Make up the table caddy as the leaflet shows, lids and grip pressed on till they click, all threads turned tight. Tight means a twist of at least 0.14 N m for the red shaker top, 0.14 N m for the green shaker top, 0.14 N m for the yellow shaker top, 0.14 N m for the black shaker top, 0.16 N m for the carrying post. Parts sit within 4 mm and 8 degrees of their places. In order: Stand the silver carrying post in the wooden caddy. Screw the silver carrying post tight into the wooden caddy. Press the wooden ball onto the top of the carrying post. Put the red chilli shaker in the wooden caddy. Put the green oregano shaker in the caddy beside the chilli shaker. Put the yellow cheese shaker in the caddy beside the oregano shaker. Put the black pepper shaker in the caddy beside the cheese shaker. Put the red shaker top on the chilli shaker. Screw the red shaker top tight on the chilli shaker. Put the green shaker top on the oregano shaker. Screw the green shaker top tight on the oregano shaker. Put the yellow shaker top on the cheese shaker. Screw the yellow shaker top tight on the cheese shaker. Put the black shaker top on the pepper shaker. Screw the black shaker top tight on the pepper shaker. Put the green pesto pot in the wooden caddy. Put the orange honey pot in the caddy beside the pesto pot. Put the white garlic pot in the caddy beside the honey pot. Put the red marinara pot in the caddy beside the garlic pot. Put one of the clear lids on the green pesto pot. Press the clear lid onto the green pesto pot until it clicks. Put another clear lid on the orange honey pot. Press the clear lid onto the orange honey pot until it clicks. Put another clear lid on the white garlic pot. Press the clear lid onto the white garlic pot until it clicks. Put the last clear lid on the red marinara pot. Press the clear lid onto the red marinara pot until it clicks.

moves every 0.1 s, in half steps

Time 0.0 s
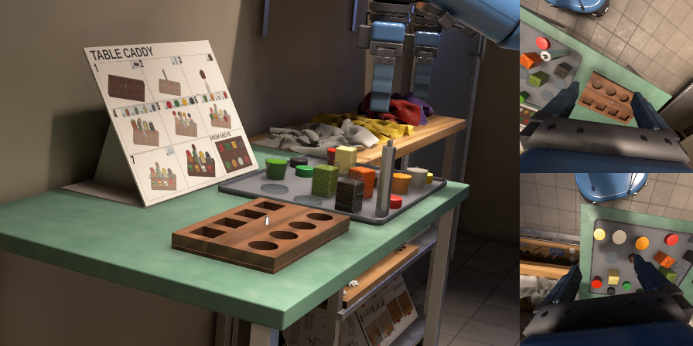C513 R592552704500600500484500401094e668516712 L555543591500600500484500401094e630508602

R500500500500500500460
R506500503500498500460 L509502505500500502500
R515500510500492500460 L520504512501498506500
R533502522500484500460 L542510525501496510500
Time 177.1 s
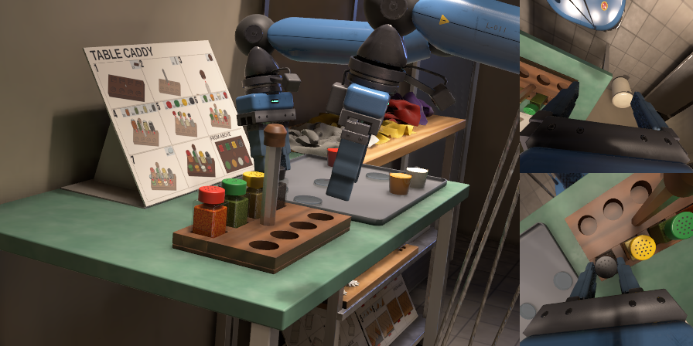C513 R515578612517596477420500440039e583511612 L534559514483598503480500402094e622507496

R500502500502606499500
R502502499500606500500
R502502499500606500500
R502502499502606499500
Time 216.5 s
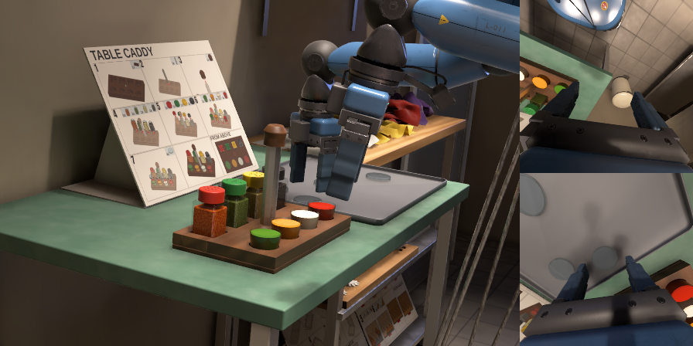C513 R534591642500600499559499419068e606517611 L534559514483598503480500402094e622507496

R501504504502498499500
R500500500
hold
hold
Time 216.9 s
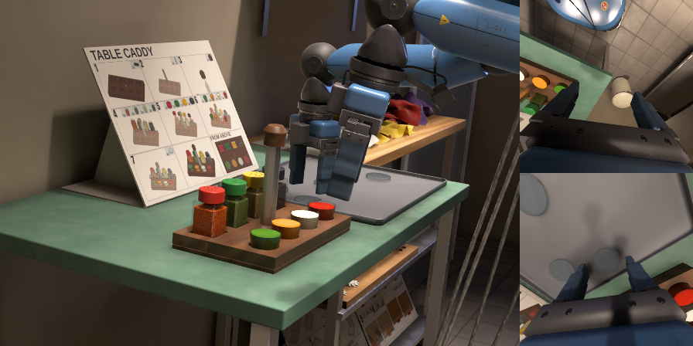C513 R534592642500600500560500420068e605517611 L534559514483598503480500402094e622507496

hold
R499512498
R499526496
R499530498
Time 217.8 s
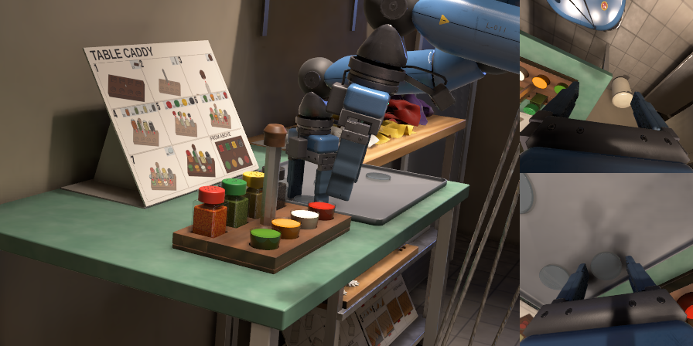C513 R533598642500600500560500420068e603517612 L534559514483598503480500402094e622507496

hold
R500500500500500500484
hold
hold
hold
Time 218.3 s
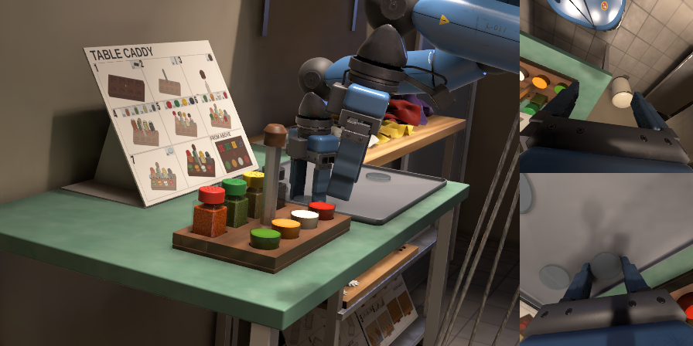C513 R533599642500600500560500420053e604517612 L534559514483598503480500402094e622507496

R500498500500500500497
hold
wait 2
R500488500
R500470500
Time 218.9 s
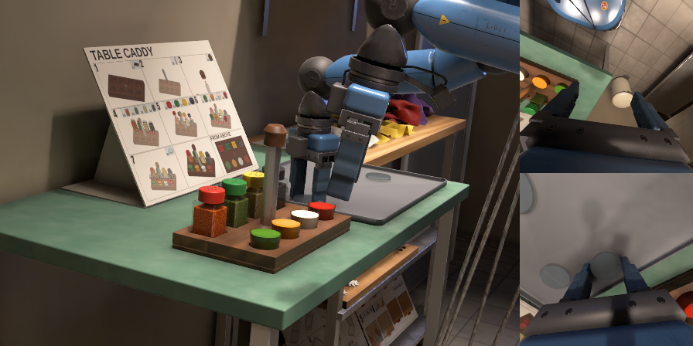C513 R533597642500600500560500420053e604517612 L534559514483598503480500402094e622507496

R497444497
R491422492
R470410476501500498500
R445412458505500494500
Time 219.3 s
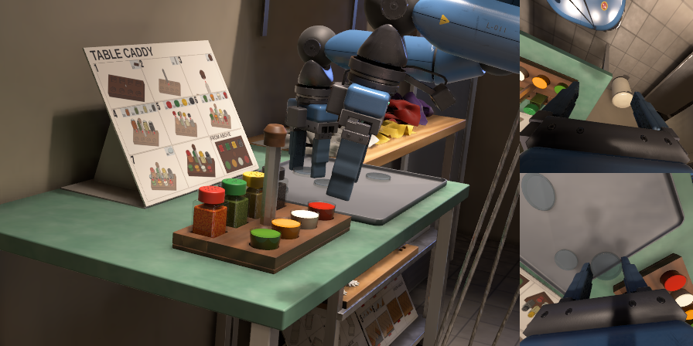C513 R530582639501600501559500420053e604517611 L534559514483598503480500402094e622507496

R424428444506502492500
R411448433505502490500
R408458425505502490500
R413464420505502490500
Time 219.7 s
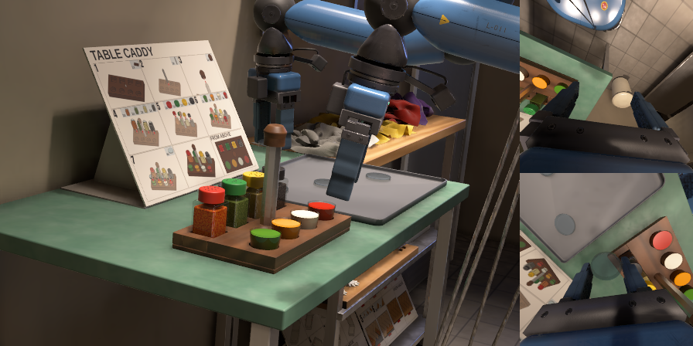C513 R514570627507600505559500419053e587513611 L534559514483598503480499402094e622507496

R421468413506502492500
R430472406505502494500
R443478396501502498500
R457486388499502498500
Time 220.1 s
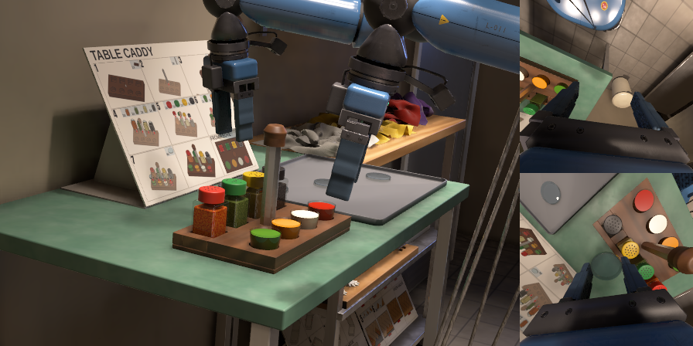C513 R496563604513599509557500418053e569505604 L534559514483598503480499402094e622507496

R481498382498504501500
R504510382495504506500
R530520386495504510500
R549528393493502511500
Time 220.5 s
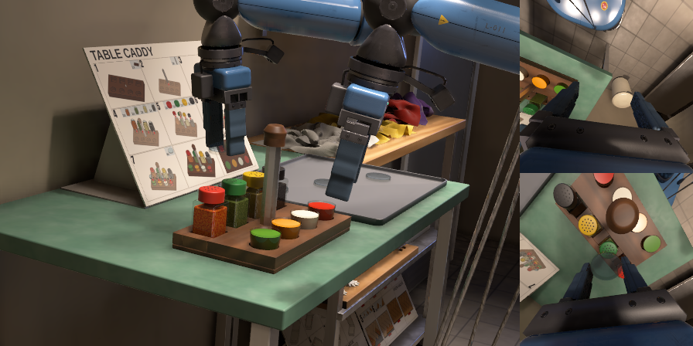C513 R496564578510599507555501416053e568503594 L534559514483599503480500402094e622507496

R563536404491502511500
R568544413491502511500
R557554433493502511500
R540560454494502508500
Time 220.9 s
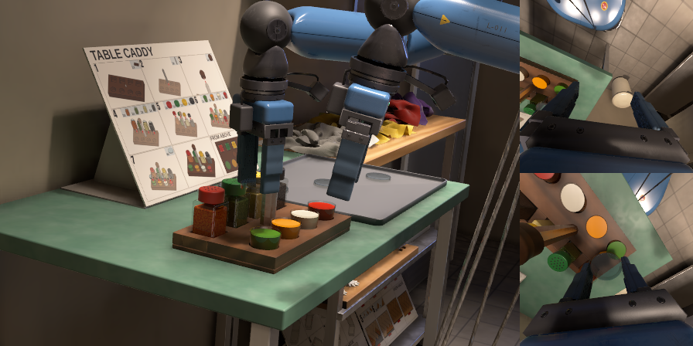C513 R510574559502600502553501415053e581509591 L534559514483598503480500402094e622507496

R522552477
R506536494
R500518500
hold
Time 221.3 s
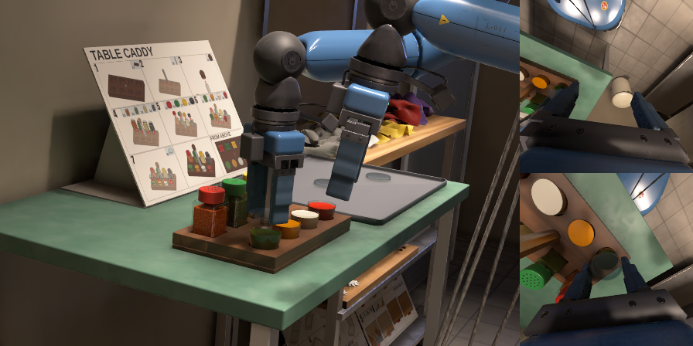C513 R512583556500600500553500415053e583510591 L534559514483598503480500402094e622507496

hold
R500498500
hold
hold
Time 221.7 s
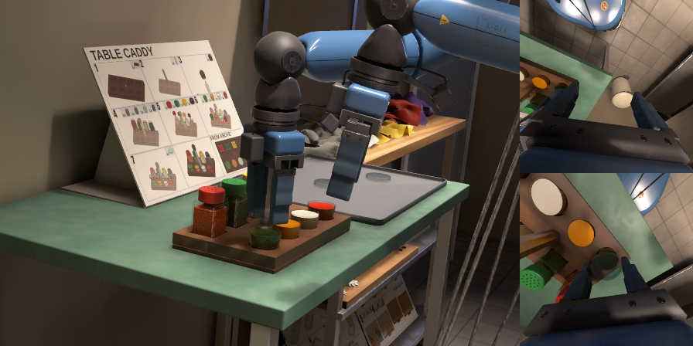C513 R512583556500600500553500415053e583510591 L534559514483598503480500402094e622507496

hold
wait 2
R500508500
R499518498
R499524498
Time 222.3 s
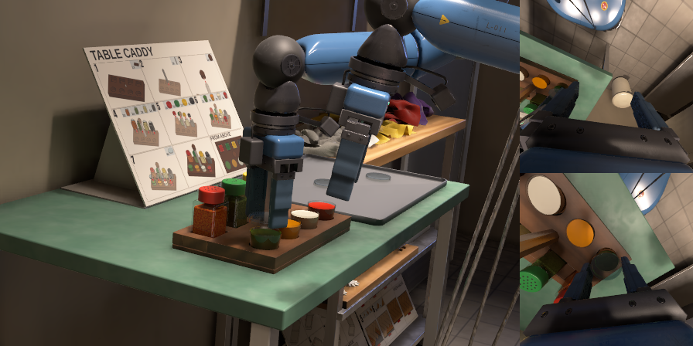C513 R512585556500600500553500415053e582510590 L534559514483598503480500402094e622507496

R500524500
R500518500
R500510500
R500504500
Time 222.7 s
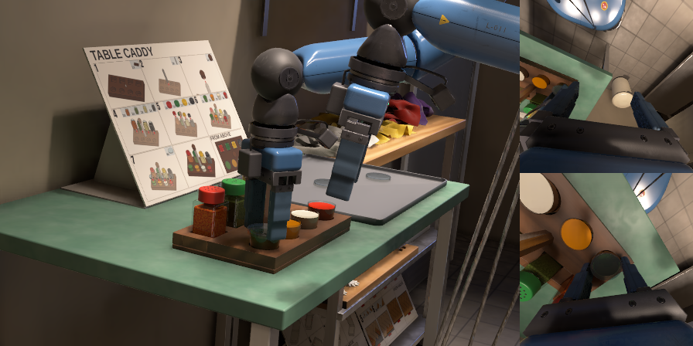C513 R512588555500600500553500415053e581509590 L534559514483598503480500402094e622507496

hold
hold
hold
R500500500
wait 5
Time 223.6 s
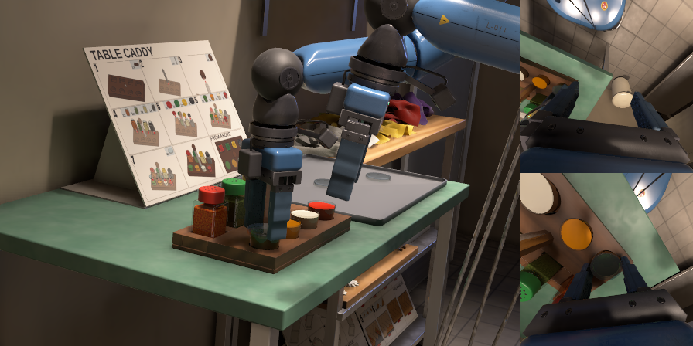C513 R512588555500600500553500415053e581509590 L534559514483598503480500402094e622507496

hold
hold
R500500500500500500509
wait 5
R500498500
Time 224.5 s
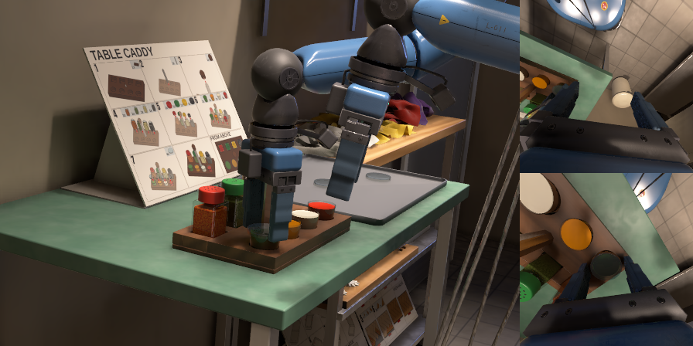C513 R512589555500600500553500415062e581509590 L534559514483598503480500402094e622507496

R501494502
R502490501
R501488502
R500488500
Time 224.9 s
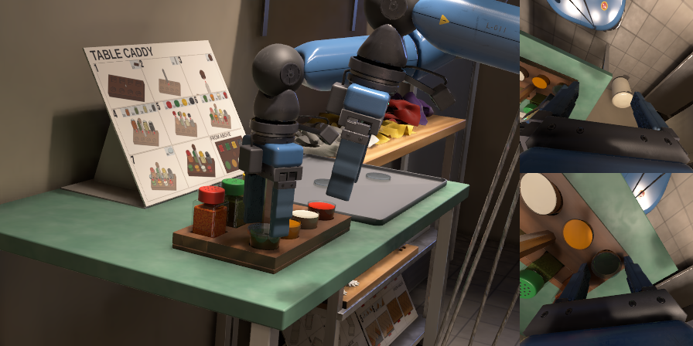C513 R512587556500600500553500415062e582510590 L534559514483598503480500402094e622507496

R500492500
hold
hold
R500500500500500500462
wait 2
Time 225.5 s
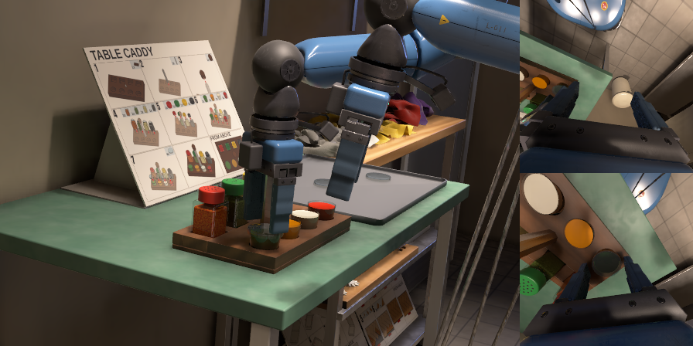C513 R512586556500600500553500415062e582510590 L534559514483598503480500402094e622507496

hold
hold
hold
hold
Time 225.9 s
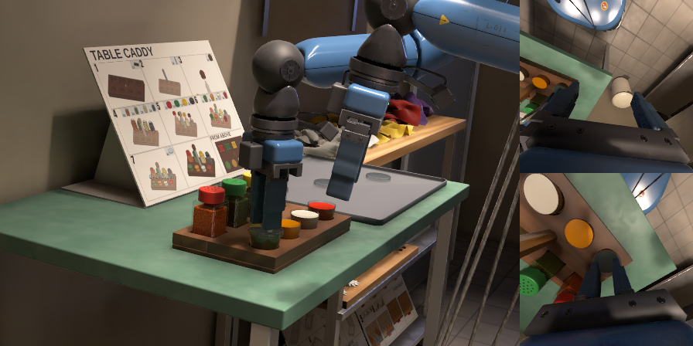C513 R512586556500600500553500415024e582510590 L534559514483598503480500402094e622507496

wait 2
R502504499
R502508499
R500512500
R498514501
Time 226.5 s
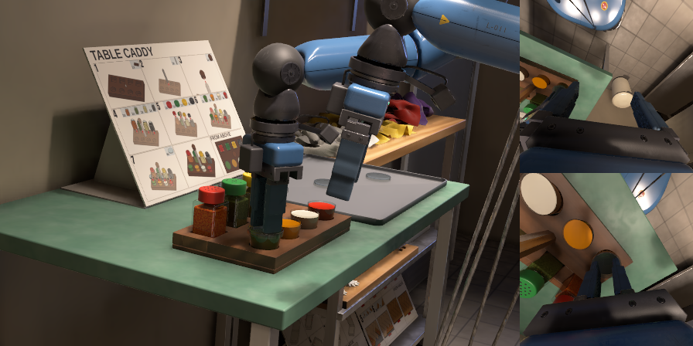C513 R512587556500600500553500415024e582509590 L534559514483598503480500402094e622507496

R500518500
R500520500
R501522502
hold
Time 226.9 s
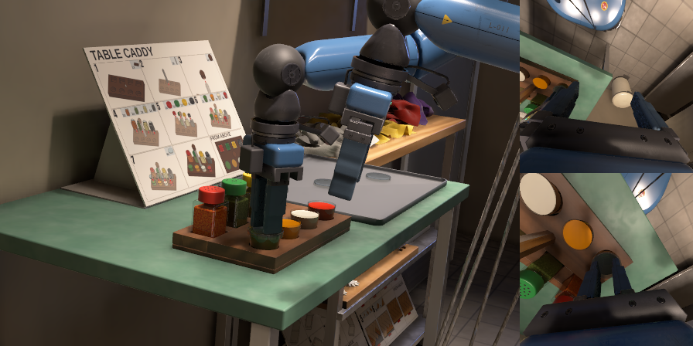C513 R512587556500600500553500415024e581509590 L535559514483598503480499402094e622507496

hold
R498506501
R500488500
R499452496
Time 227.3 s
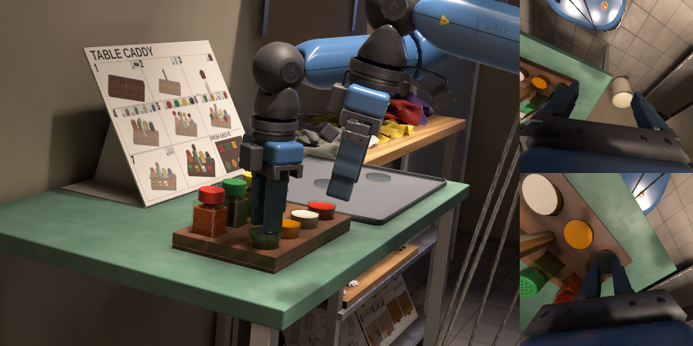C513 R512586556500600500553500415024e582510590 L534559514483598503480500402094e622507496

R499422490500500500540
R502428479500500500540
R500446473501502498540
R491464490504512493540
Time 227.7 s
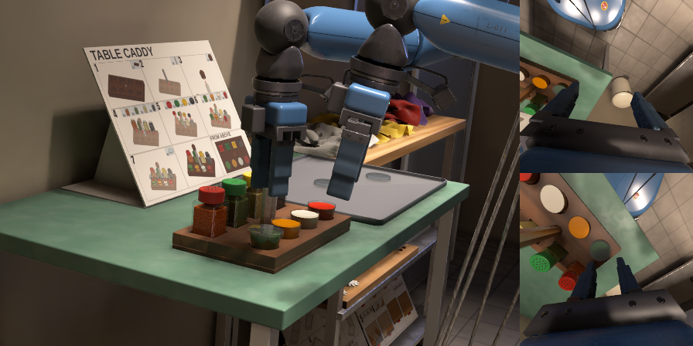C513 R512571551502600501551500414045e582509589 L534559514483598503480500402094e622507496

R480476517507524488530
R470482551508540479500
R461484579508550472500
R459486598507554469500
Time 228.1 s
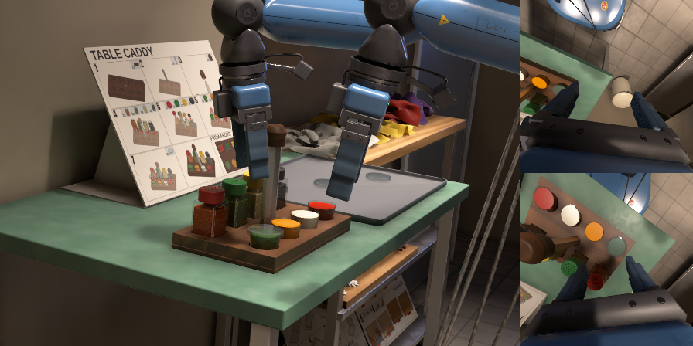C513 R505567564520598503521499402068e571504589 L534559514483598503480500402094e622507496

R462486608505554469500
R473490617505544474500
R485498622502528479500
R496506625500510487500
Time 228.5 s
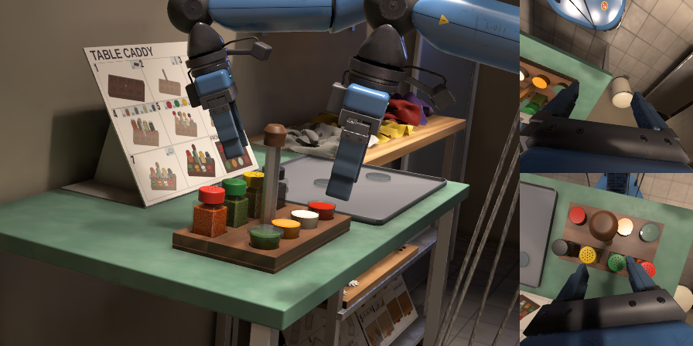C513 R499566591538592497493500400068e556495599 L534559514483598503480500402094e622507496

R507512625501496496500
R519518626501484502500
R527520623500476506500
R532520620501470510500
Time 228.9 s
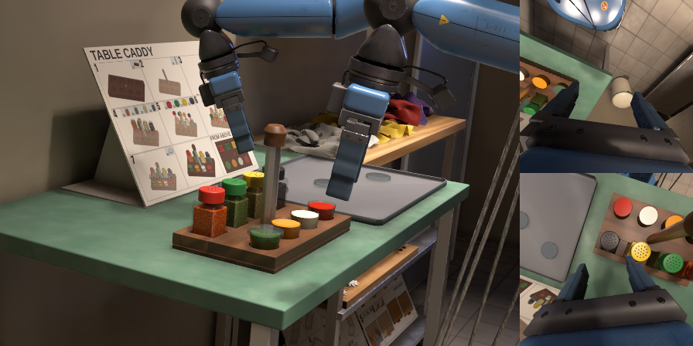C513 R504569618537593501506499400068e559498610 L534559514483598503480500402094e622507496

R534522619502464512500
R538526618498458515500
R542528617496454516500
R544534616496450516500
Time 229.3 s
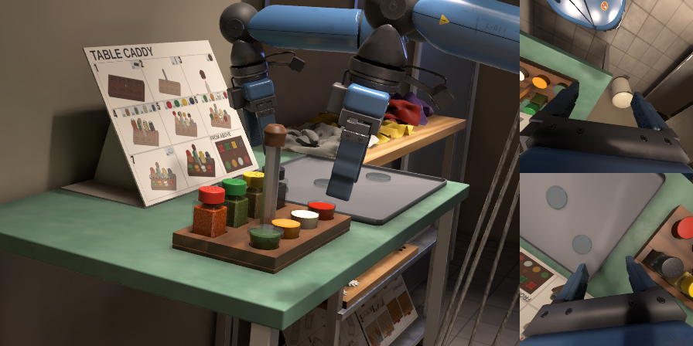C513 R513575645525597509537499407068e573506618 L534559514483598503480500402094e622507496

R541540609496452516500
R534554584496462514500
R523564556497474509500
R510556526499486504500
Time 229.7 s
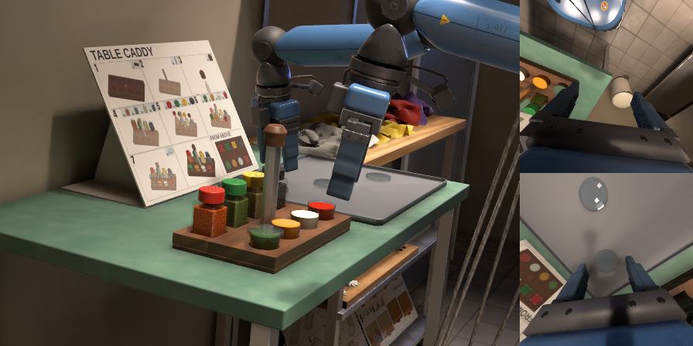C513 R519586661515598510558500418068e581509622 L534559514483598503480500402094e622507496

R500538506501494502500
R498518501
hold
hold
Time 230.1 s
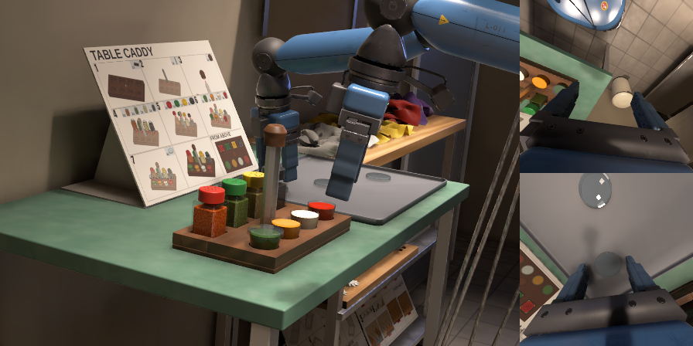C513 R519591662514599510560500420068e580509623 L534559514483598503480500402094e622507496

hold
hold
hold
hold
hold
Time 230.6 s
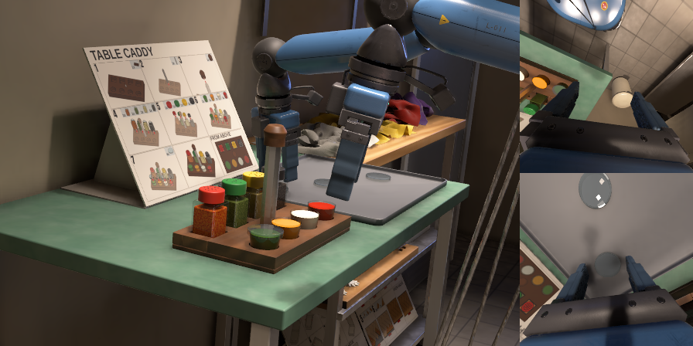C513 R519591662514599510560500420068e580509623 L534559514483598503480500402094e622507496

R499500498
R498498499
R498498499
hold
hold
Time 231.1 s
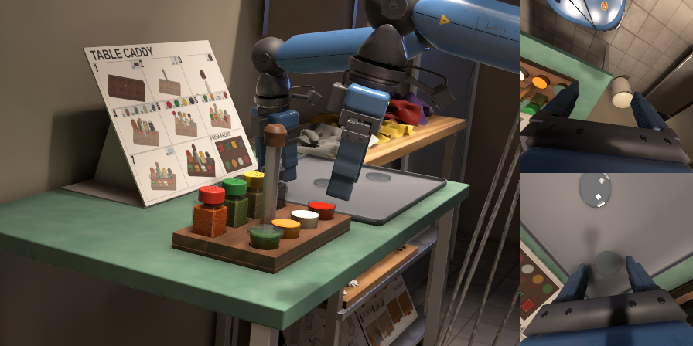C513 R519591661514599510560500420068e580509623 L534559514483598503480500402094e622507496

R500512500
R499526498
R499530498
R498526501
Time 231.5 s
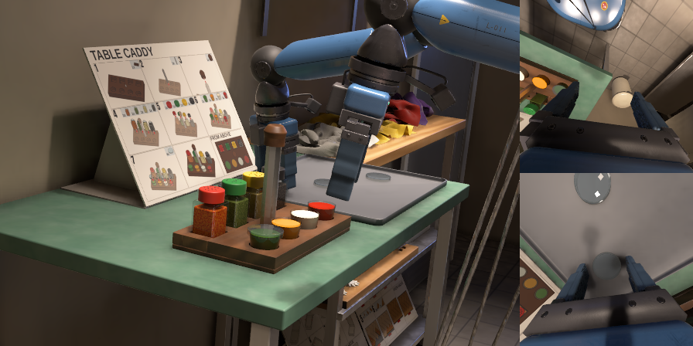C513 R519596661514599510560500420068e578508624 L534559514483598503480500402094e622507496

R498514501500500500500
hold
hold
R502500499500500500483
hold
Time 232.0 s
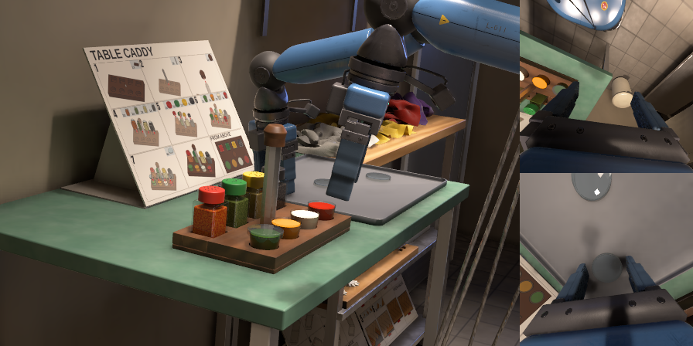C513 R519598661514599510560500420068e577507625 L534559514483598503480500402094e622507496

hold
hold
hold
hold
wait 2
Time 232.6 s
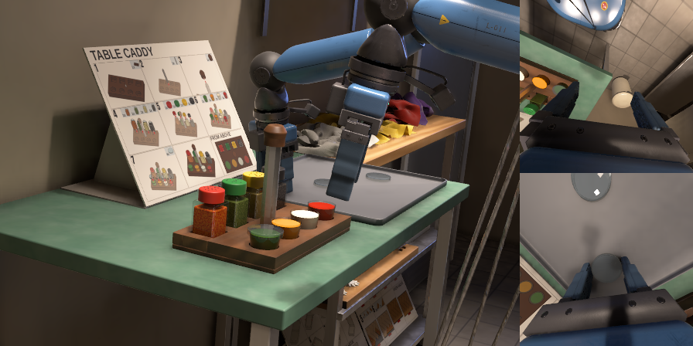C513 R519598661514599510560500420053e577507625 L534559514483598503480500402094e622507496

R500486500
R501470496
R511456474500498500500
R522448449500494500500
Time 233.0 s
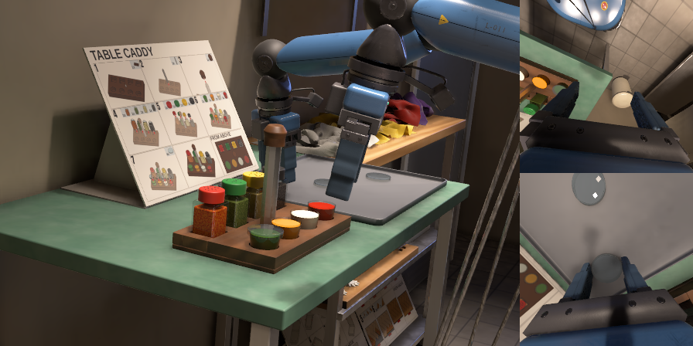C513 R520591657514599510561500421053e581510622 L534559514483598503480500402094e622507496

R536458418500490500500
R545470394500488500500
R548478383499486498500
R548480381499486498500
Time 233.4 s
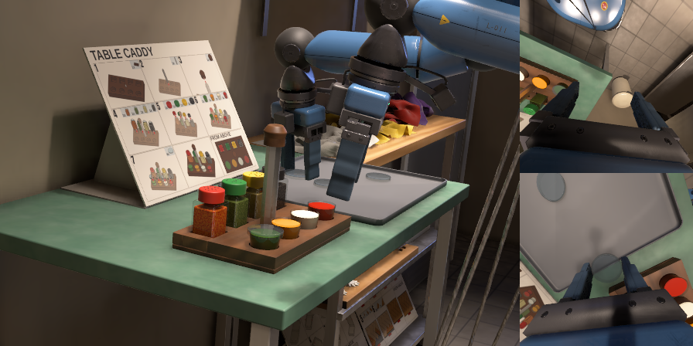C513 R530584634513598512568500427053e598516611 L534559514483598503480500402094e622507496

R546482382499484498500
R541482381500482500500
R536484378500482500500
R532484377499480498500
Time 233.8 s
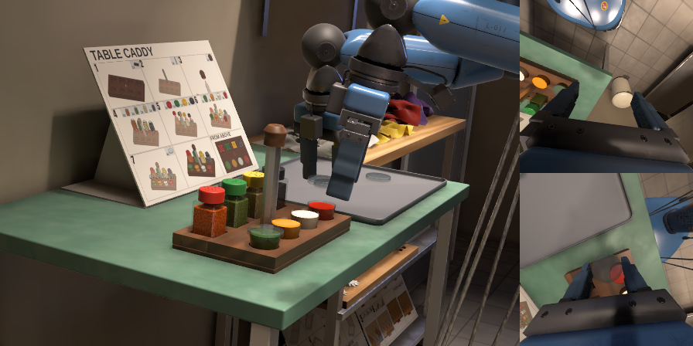C513 R538580608511598515577501437053e611517607 L534559514483598503480500402094e622507496

R523486376498474499500
R512488373498470499500
R489494374498464499500
R464500381498458501500
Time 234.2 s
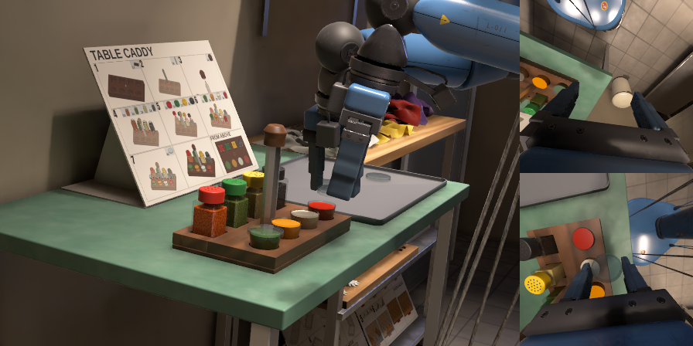C513 R538578581507598517591500458053e609517604 L534559514483598503480499402094e622507496

R442502405498460501500
R432506435498468499500
R432508477498482499500
R440510508498492501500
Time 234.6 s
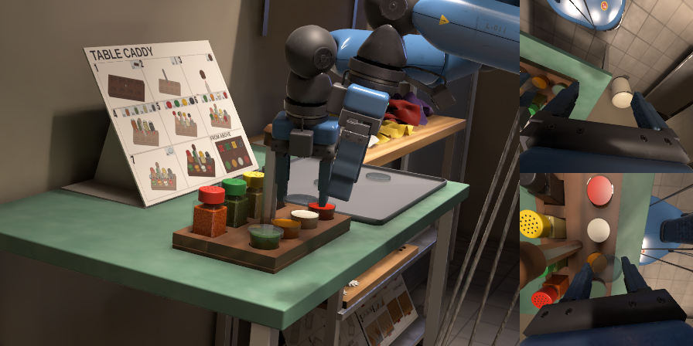C513 R524579570505598517597499477053e594514596 L534559514483598503480500402094e622507496

R461514516
R484516509
R497512503
hold
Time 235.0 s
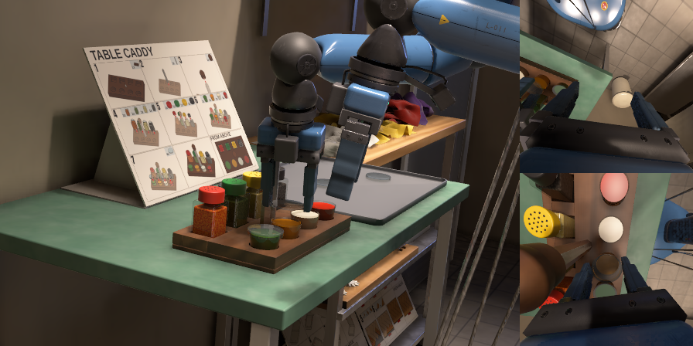C513 R521582572504599517597500477053e590513595 L534559514483598503480500402094e622507496

hold
hold
hold
hold
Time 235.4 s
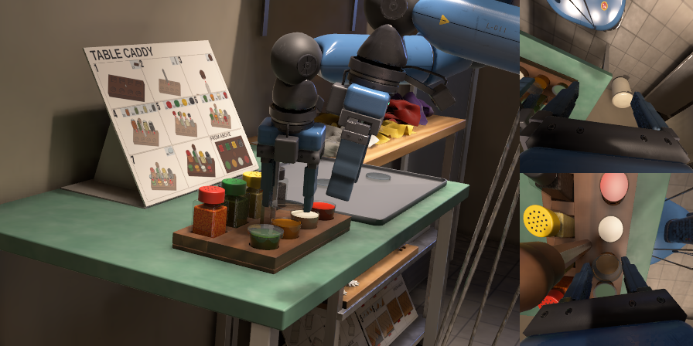C513 R521582572504599517597500477053e590513595 L534559514483598503480500402094e622507496

hold
hold
hold
R499508498
R499518496
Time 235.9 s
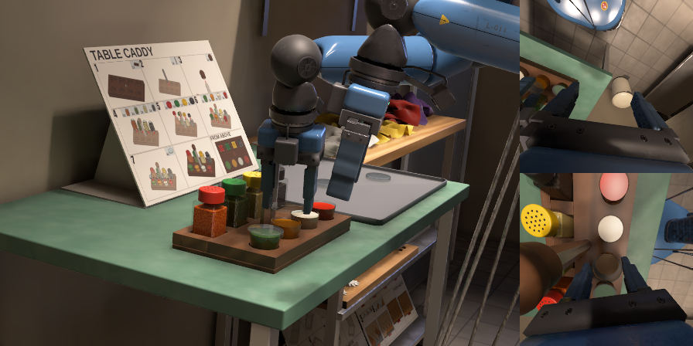C513 R521583572504599517597500477053e590513595 L534559514483598503480500402094e622507496

R499524498
R500524500
R500518500
R500512500
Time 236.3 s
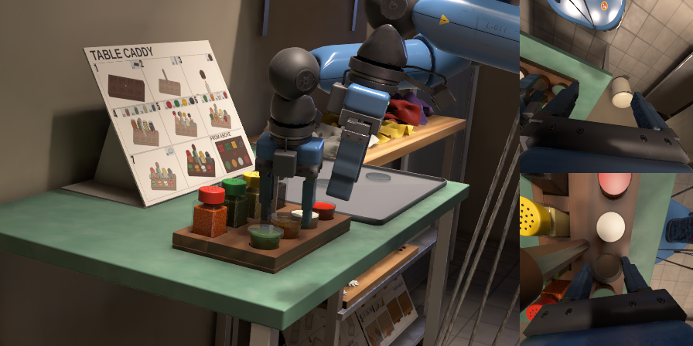C513 R521588571504599517597500477054e589513595 L534559514483598503480500402094e622507496

R500508500500500500497
hold
hold
hold
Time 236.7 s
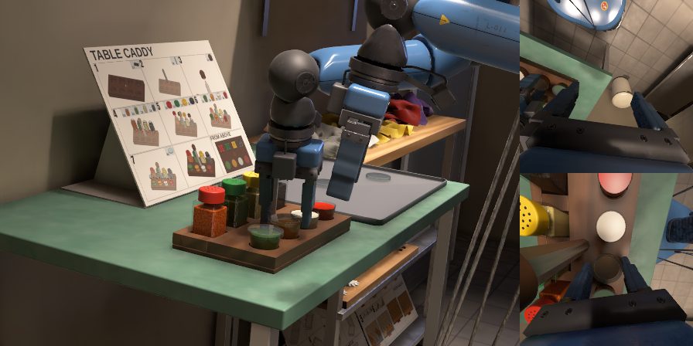C513 R520588571504599517597500477053e589513594 L534559514483598503480500402094e622507496

hold
hold
hold
R501502502500500500508
hold
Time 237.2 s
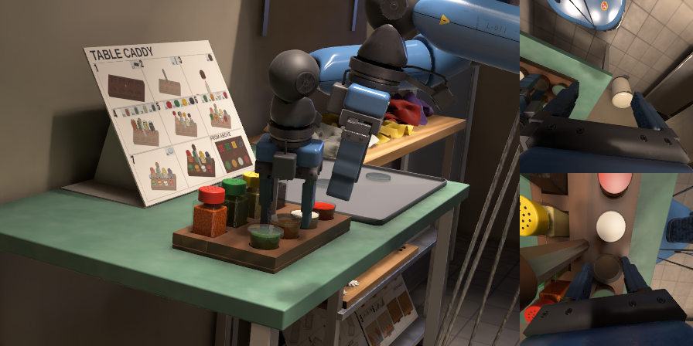C513 R520588571504599517597500477053e589513594 L534559514483598503480500402094e622507496

hold
hold
hold
hold
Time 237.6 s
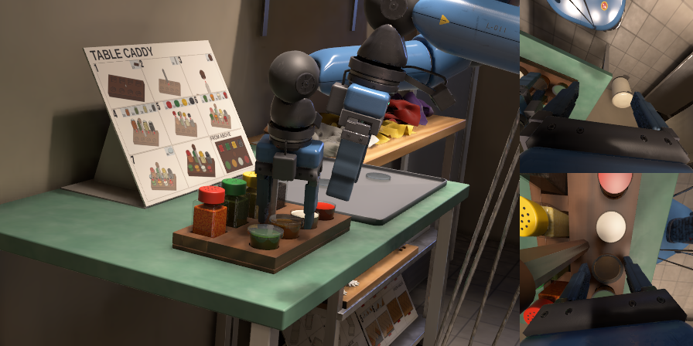C513 R520589572504599517597500477061e589513595 L534559514483598503480500402094e622507496

R500496500
R500488500
R501484502
R501484502
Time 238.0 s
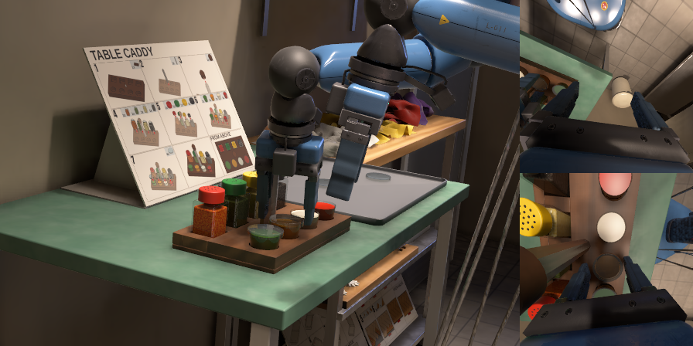C513 R520587572504599517597500477061e589513595 L534559514483598503480500402094e622507496

R502488499
R500494500
R500498500
R500500500500500500463
